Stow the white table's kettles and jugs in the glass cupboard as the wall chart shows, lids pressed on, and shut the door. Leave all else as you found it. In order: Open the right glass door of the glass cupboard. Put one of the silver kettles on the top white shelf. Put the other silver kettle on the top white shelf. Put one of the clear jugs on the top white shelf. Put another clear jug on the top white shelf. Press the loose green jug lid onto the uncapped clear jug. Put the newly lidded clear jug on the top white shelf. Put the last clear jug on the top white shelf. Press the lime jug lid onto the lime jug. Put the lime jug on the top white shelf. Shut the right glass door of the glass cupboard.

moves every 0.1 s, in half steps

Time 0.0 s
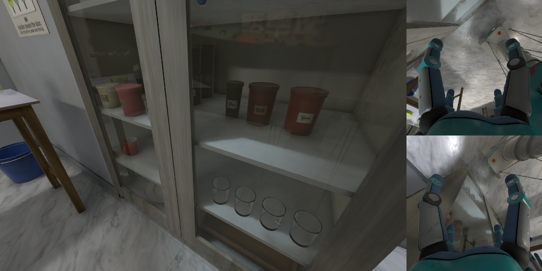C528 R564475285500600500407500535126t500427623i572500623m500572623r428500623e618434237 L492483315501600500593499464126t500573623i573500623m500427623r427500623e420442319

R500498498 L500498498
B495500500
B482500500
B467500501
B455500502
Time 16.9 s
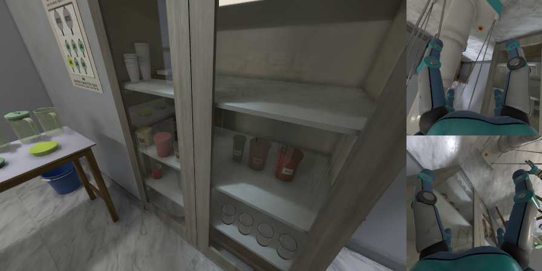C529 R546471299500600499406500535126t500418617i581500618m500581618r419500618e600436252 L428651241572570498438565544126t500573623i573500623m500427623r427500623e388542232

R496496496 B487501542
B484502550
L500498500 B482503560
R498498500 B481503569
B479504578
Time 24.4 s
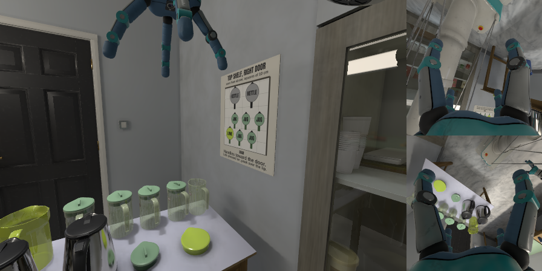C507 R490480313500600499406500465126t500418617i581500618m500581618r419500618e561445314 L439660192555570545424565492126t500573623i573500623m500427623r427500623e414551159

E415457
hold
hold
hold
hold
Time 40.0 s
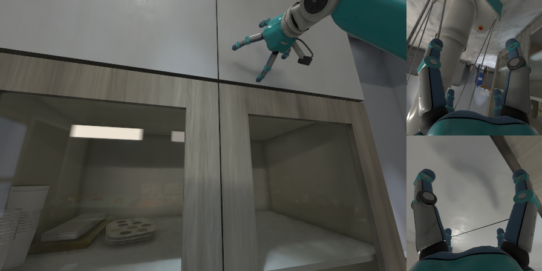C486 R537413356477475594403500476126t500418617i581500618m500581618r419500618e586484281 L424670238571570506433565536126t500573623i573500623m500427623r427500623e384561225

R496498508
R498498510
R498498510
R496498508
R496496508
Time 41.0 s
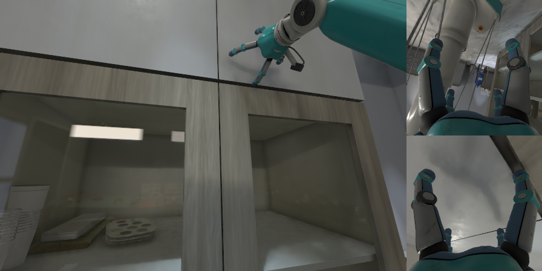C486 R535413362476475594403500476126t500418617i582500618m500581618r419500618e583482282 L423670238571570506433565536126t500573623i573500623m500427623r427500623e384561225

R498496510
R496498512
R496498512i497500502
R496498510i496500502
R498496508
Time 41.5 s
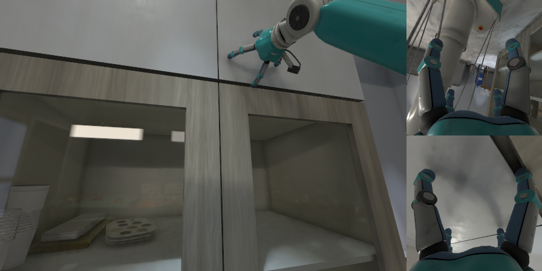C486 R535413365477476594403500476126t500418617i584500616m500581618r419500618e582481282 L423670238571570506433565536126t500573623i573500623m500427623r427500623e384561225

R498496510i495500503
R496496512i495500503
R496498512i494500503
R496496512
R496496514i493500504
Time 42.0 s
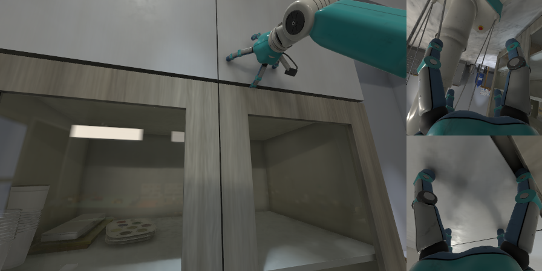C485 R543413364477476594403500476126t500418617i584500616m500582618r419500618e588480279 L431670236571570506433565537126t500573623i573500623m500427623r427500623e392561223

R498498500
Ri492500505
Ri492500505
hold
Ri492500504
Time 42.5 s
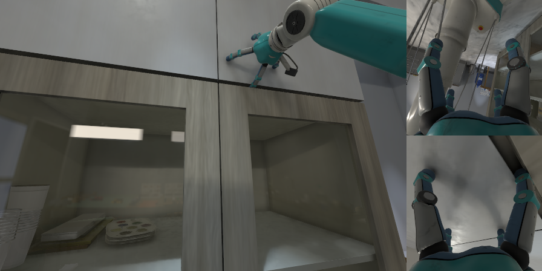C485 R543413364477476594403500476126t500418617i583500617m500583617r419500618e589481279 L431670236571570506433565537126t500573623i573500623m500427623r427500623e392561223

Rm500498501
R500498500t500496498i496500501m500503498r496500497
R500502500i497500501m500503497
R500506500t500493494i503500497m500508493r492500494
R502510500t500495496i505500496m500507495
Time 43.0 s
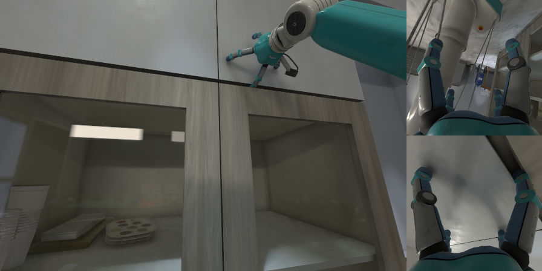C485 R543414363477475594403500477126t500414615i581500618m500585615r415500615e589481279 L431670236571570506433565537126t500573623i573500623m500427623r427500623e392561223

R502512502t500495496i509500494m500507496r494500496
R502516504498500500500t500494495i517500489m500507496r492500495
R502520506494500498500t500493494i521500486m500507496r492500495
R502526512488500498500i525500482
R502528516482502496500t500495496i530500476m500504496r496500496
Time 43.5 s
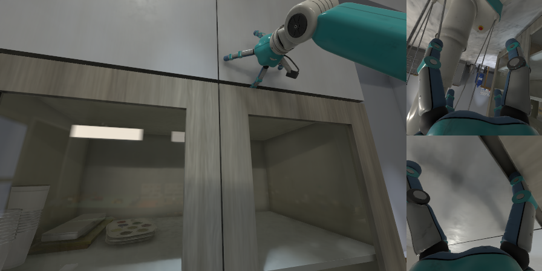C485 R543415363477477594403500476126t500405607i576500621m500597608r403500608e590482279 L431670236571570506434565537126t500573623i573500623m500427623r427500623e392561224

R502532520478502496500i534500470m500502498
R502534524478502496500t500496497i540500461m500503496r496500496
R502538526476500496500i544500455m500503497
R502542530474500494500t500497497i548500445m500504496r494500494
R502546532474502494500t500496497i550500439
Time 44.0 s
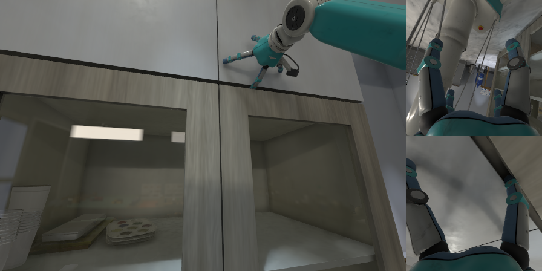C485 R543416366476489596403501476126t500402605i571500624m500600605r401500606e589477279 L431670237571570506434565537126t500573623i573500623m500427623r427500623e392561224

R504548530476502496500i551500437
Ri552500437
Ri553500437
Ri553500437
Ri553500437
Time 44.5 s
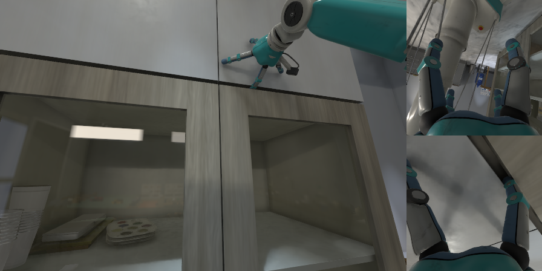C485 R543417367476494597403501476126t500398602i568500625m500603602r402500606e588474279 L432670237571570506434565537126t500573623i573500623m500427623r427500623e392561224

Ri553500437
Ri553500437
Ri553500437
Ri553500437
R506550522i553500437
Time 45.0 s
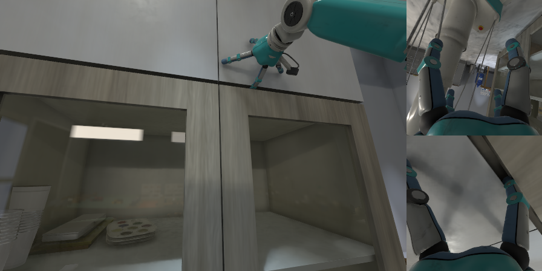C485 R543417367476494597403501476126t500398602i568500625m500603602r402500606e588474279 L431670237571570506434565537126t500573623i573500623m500427623r427500623e392561224

R506556520i553500437
R506556516i554500437
R508554514i556500436
R508552510i557500436
R510550504
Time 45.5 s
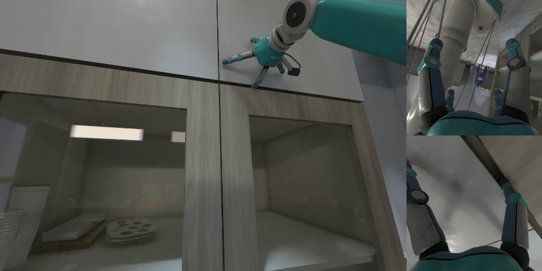C485 R543418365476493597403501476126t500398602i563500626m500603602r402500606e590476279 L431670236571570506434565537126t500573623i573500623m500427623r427500623e393561224

R510548500i559500435
R512548496484504498500i559500435
R512548496i559500435
R512548498i559500435
R512546498i559500435
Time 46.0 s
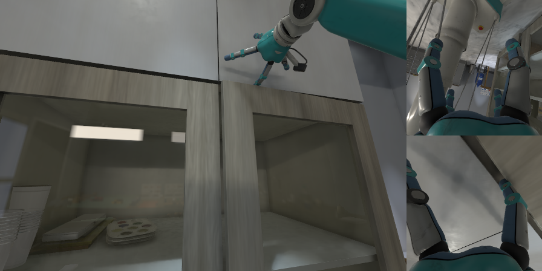C485 R544418361477493597403501477126t500398602i563500626m500603602r402500606e593478279 L432670237571570506434565537126t500573623i573500623m500427623r427500623e392561224

R514546494i559500435
R514542488i559500435
R516540484486504498500i559500435
R516538482i559500435
R516534480488504498500
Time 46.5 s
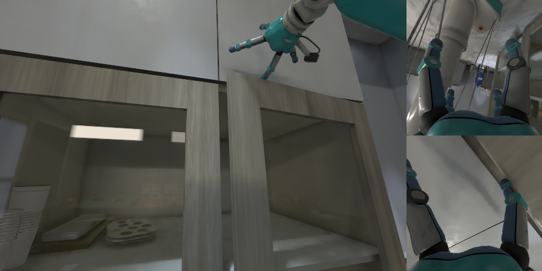C485 R547418353478494597403501478126t500398602i563500626m500603602r401500606e597478277 L431670237571570506434565537126t500573623i573500623m500427623r427500623e392561224

R516532478i558500435
R518530474488504500500t500502501i556500440m500497503r499500499
R520530470t500503502i555500440
R522530464488504498500t500505504i553500446m500494506r503500502
R524530460488504498500t500504502i552500446
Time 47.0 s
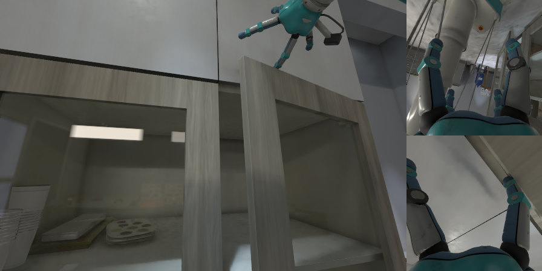C485 R552416340480494598402501480126t500402605i569500624m500600605r402500606e603478274 L431670236571570506434565537126t500573623i573500623m500427623r427500623e392561224

R526530458488506498500t500502501i544500463m500498502
R524530462t500504503i530500480m500496503r502500502
R522530468490504500500i526500484m500497502
R514528484i526500484m500497502
R506520498492502500500i532500479m500498501
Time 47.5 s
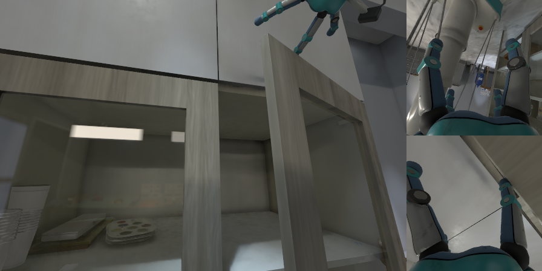C485 R558418329484496599401500484126t500406609i563500628m500594610r406500610e609478271 L431670236571570506434565537126t500573623i573500623m500427623r427500623e392561224

Ri539500473r501500500
Ri543500467
R500518506t500503503i538500473m500498501
R512518490494504500500t500504503i531500480m500496502r504500502
R526520468492506500500t500503502i525500484m500498501r503500501e518508490
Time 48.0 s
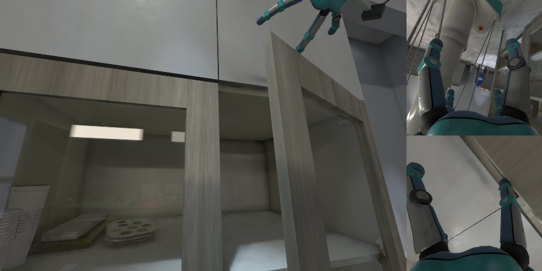C485 R558418328485496599401500485126t500409611i563500628m500591611r408500611e609478270 L431670236571570506434565537126t500573623i573500623m500427623r427500623e392561223

R544518444490510500500t500507505i522500488m500495504r505500504e528502482
R558514430488514498500t500505504i521500489m500495504r505500504e536490474
R568512426484516498500t500505504r505500504e538480468
R570512430480516498500t500505503m500494504r506500504e544472458
R570512436478516498500e560462436
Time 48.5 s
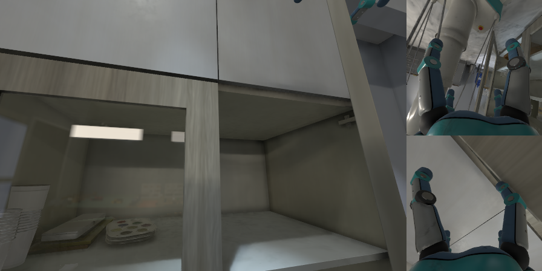C485 R573419310496505600400500496126t500416616i557500627m500585616r415500616e618474263 L431670236571570506434565537126t500573623i573500623m500427623r427500623e392561223

R570510440478516500500i531500487r503500502e572456414
R576510440478518500500i535500484e572456398
R580512440478518500500i540500481e564460390
R580512444482518500500i544500477e559470382
R580514448486520502500i548500473e549482384
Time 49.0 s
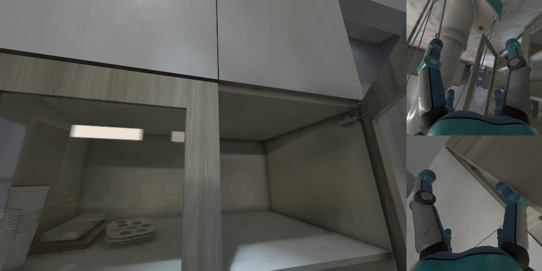C485 R594419295512519597401500512126t500419618i556500627m500582618r418500618e635463236 L431670236571570506434565537126t500573623i573500623m500427623r427500623e392561223

R582514450490520502500i551500469e536500404
R584514454492520500500i554500464
R588516458492520500500i555500459
R590518462492522502500
R592520466492520502500i553500460
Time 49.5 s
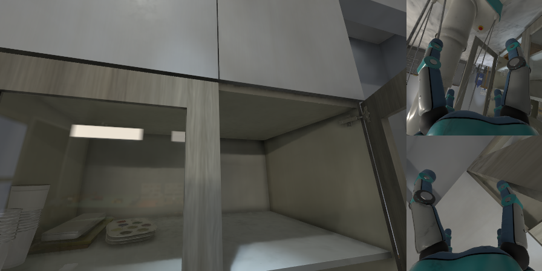C486 R608418287528520594404500529126t500419618i559500628m500582618r418500618e635465219 L424670238571570506433565536126t500573623i573500623m500427623r427500623e385561225

R594518471492520502500
R596518475492520500500
R598518479492518500500
R600518485492516502500i552500461
R600518489492516502500
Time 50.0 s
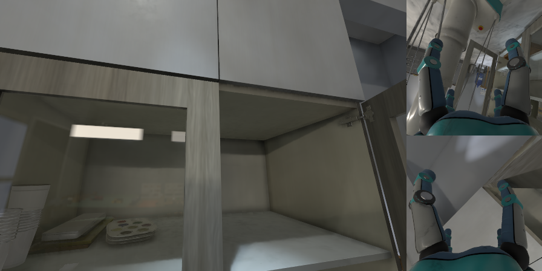C486 R633418281542520588410499543126t500419617i561500628m500582618r418500618e637468204 L424670238571570506433565536126t500573623i573500623m500427623r427500623e385561225

R600518495492516502500
R602518497492514502500i550500462e506520500
R602520501492512502500e508524516
R600520505492510504500e506520518
R596520509492508504500i548500463
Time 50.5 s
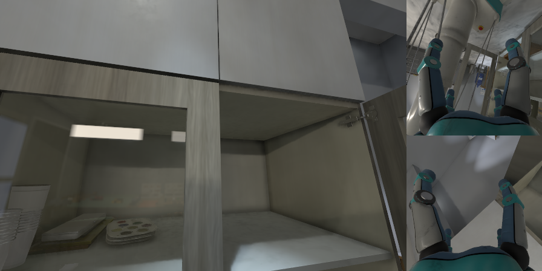C486 R658418279552521583415499553126t500419617i562500627m500582618r418500618e638473204 L424671238572570506433565536126t500573623i573500623m500427623r427500623e385561225

R588520511492508502500i548500464
R584520513494508502500i547500464
R580522515494506504500
R574522517i546500465
R568522517492504502500i545500465
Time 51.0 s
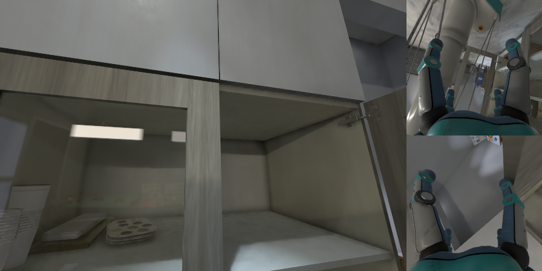C486 R677418282555521581418499557126t500419617i564500627m500582618r418500618e638472208 L424671238572570506433565536126t500573623i573500623m500427623r427500623e385561225

R562522517494504502500i545500466
R560522517494504504500i544500466
R556524517i543500467
R550524517i543500468
R546524515494504502500i542500468
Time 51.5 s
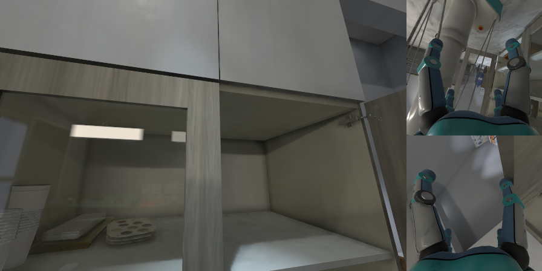C486 R688418285557521580419499558126t500419617i564500627m500582618r418500618e637470214 L424671238572570506433565536126t500573623i573500623m500427623r427500623e385561225

R544524515i542500469
R536524512i541500469
Ri540500470
Ri540500470
Ri540500470
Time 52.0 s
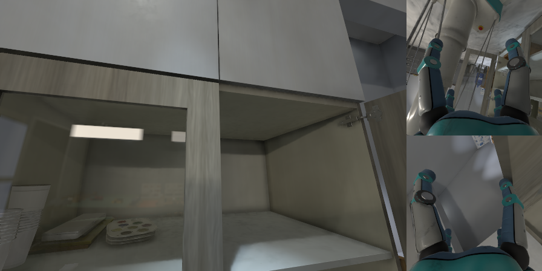C485 R701418282558521579420500560126t500419617i563500627m500582618r418500618e644469213 L432670236572570506434565537126t500573623i573500623m500427623r427500623e393561223

Ri540500471
R522522508i539500471
R536522512i538500472
R538508514i537500473
R534488514494502504500i535500473
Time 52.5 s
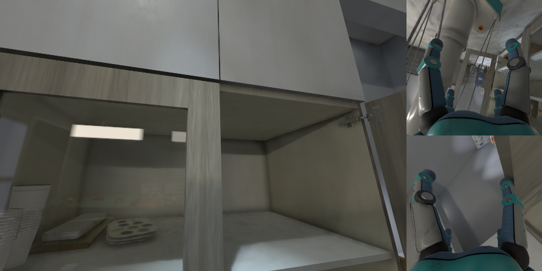C485 R704417283558521579420499560126t500419618i565500627m500582618r418500618e643466216 L432670236572570506434565537126t500573623i573500623m500427623r427500623e393561223

R524468510i532500475
R512456504i525500477
R490456494496506500500i514500483
R466456484498512500500i500500495
R442470476498518502500i490500505
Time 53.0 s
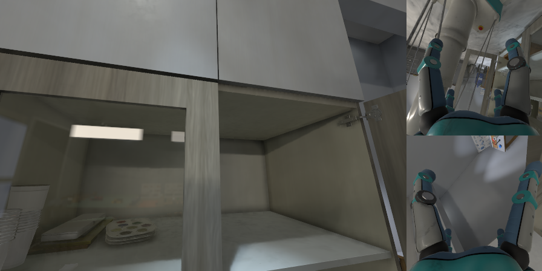C485 R703407284561524575422500563126t500419617i594500610m500582618r418500618e636454223 L431670236571570506434565537126t500573623i573500623m500427623r427500623e392561223

R426484470498522504500i488500507
R430494470498520502500
R444496474498514502500
R468496484498508502500i497500502
hold
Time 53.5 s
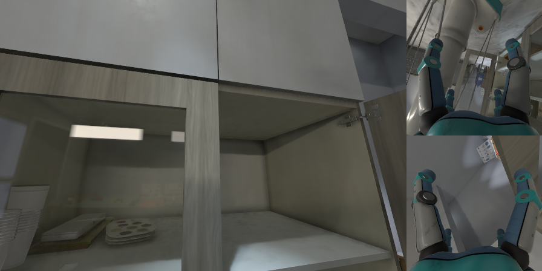C485 R688405277571527565433500574126t500419617i583500617m500582618r418500618e639458219 L431670236571570506433565537126t500573623i573500623m500427623r427500623e392561223

Ri499500501
R500500500
hold
hold
hold
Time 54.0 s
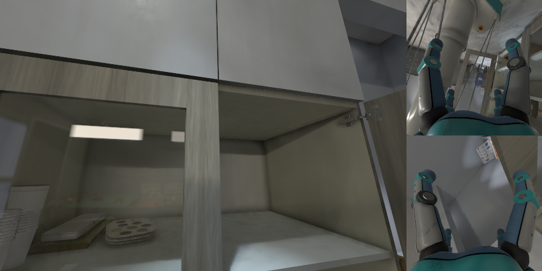C485 R688405277571527564433500574126t500419618i582500618m500582618r418500618e639458219 L431670236571570506434565537126t500573623i573500623m500427623r427500623e392561223

R494500510500498500500
R474508540498492502500
R440524586492480506500e492502532
R399546632486470510500e488502546
R355570665482460514500e482506564
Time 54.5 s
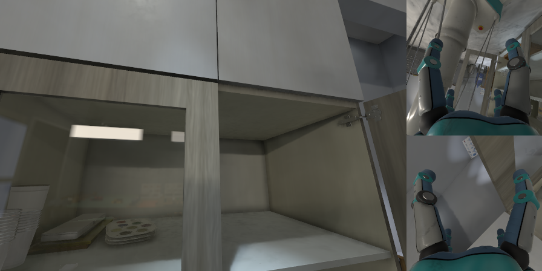C485 R671413299558535573422501562126t500419618i582500618m500582618r418500618e637458226 L431670236571570506433565537126t500573623i573500623m500427623r427500623e392561223

R311600679474452520500e474512578
R273630673464448524500e462514592
R241658649454448526500e452518596
R222680609446450526500e444522596
R220696559438452522500e436526594
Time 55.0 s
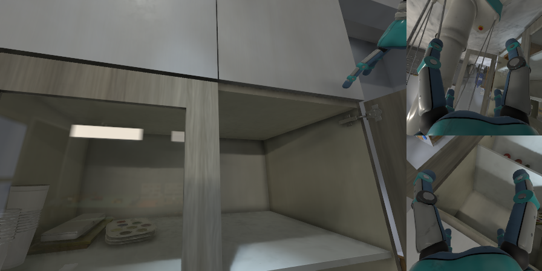C486 R596454340512573568402497520126t500419618i582500618m500582618r418500618e618463253 L423670238571570506433565536126t500573623i573500623m500427623r427500623e384561225

R234698505432458517500e431528583
R262690461430464511500e427528575
R301670427434472503500e431530563
R343644412440478497500e437530551
R383612410450482495500e445524539
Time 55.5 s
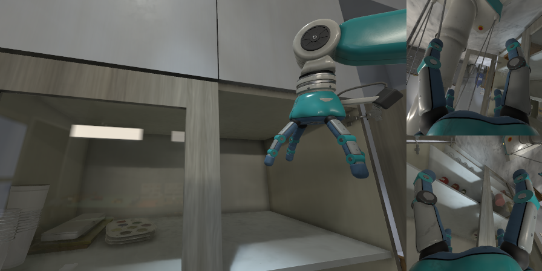C486 R542501325497599516400498495126t500419618i582500618m500582618r418500618e600470272 L424670238571570506433565536126t500573623i573500623m500427623r427500623e384561225

R421580425460488493500e458518527
R453548447474492494500e472514518
R478520474488496498500e488508508
R494504490e498504502
R502498498
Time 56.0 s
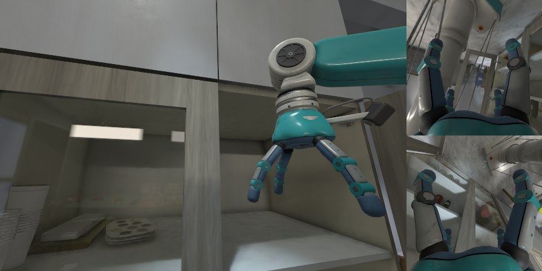C486 R533510315500600500400500490126t500419618i582500618m500582618r418500618e593473277 L424670238571570506433565536126t500573623i573500623m500427623r427500623e384561225

R502498500500500500500
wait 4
R500498500
hold
hold
hold
E492506
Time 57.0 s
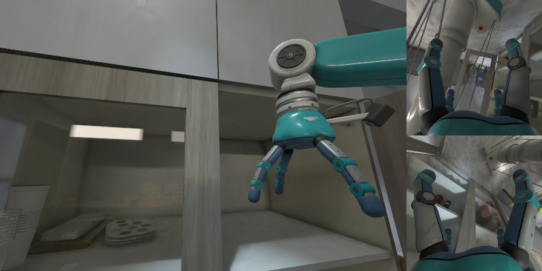C486 R533510315500600500400500490126t500419618i582500618m500582618r418500618e593473277 L424670238571570506433565536126t500573623i573500623m500427623r427500623e384561225

E470525
E437553
E403582
E379602
E368611
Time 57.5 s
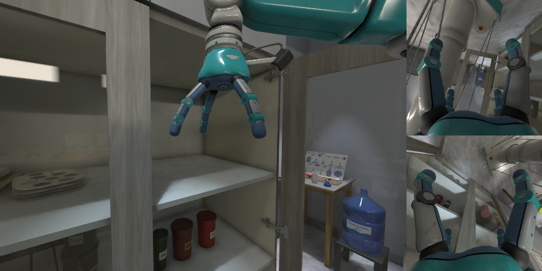C503 R508500317500600500409500458126t500419618i582500618m500582618r418500618e577462301 L430660208565570530425565512126t500573623i573500623m500427623r427500623e397550183

E375605
E396587
E431558
hold
hold
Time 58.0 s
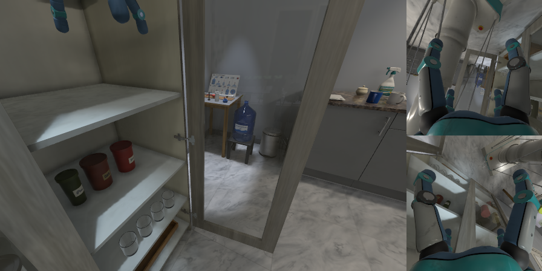C527 R463496312500600500441500419126t500419618i582500618m500582618r418500618e532459332 L448656179542570558429565474126t500573623i573500623m500427623r427500623e433547141

hold
hold
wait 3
B500500498
B499500492
B498500483
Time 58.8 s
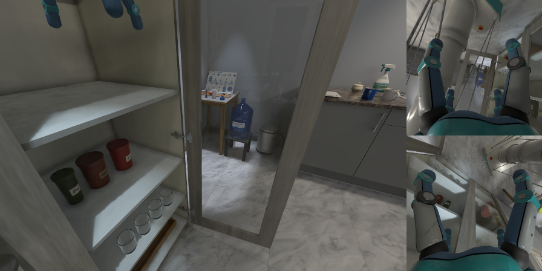C528 R462496311500600500442500418126t500419618i582500618m500582618r418500618e531459332 L449656178542570558429565473126t500573623i573500623m500427623r427500623e434547140

R502496498 B497500473
B496499466
L500498500 B495498460
B494497452
R502500502 B494497443
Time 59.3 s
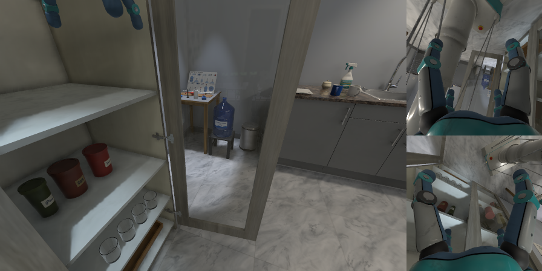C528 R461490308500600500443500418126t500419618i582500618m500582618r418500618e532453329 L449651175541570559429565472126t500573623i573500623m500427623r427500623e433541138

R502498500 B493496436
B492495431
R500498500 B492494424
R502498500 B492492417
L500498502 B491492412
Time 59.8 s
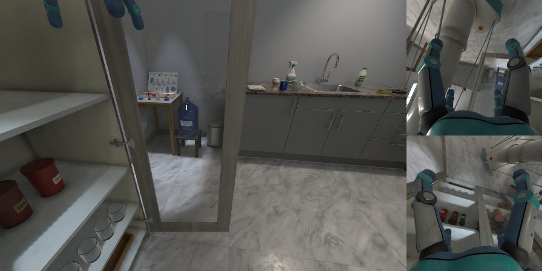C528 R464490311500600500441500419126t500419618i582500618m500582618r418500618e533453330 L448650178543570557429565474126t500573623i573500623m500427623r427500623e432541140

B490490406
B490489403
B490487400
R502498502500502500500 B489486399
B489484398
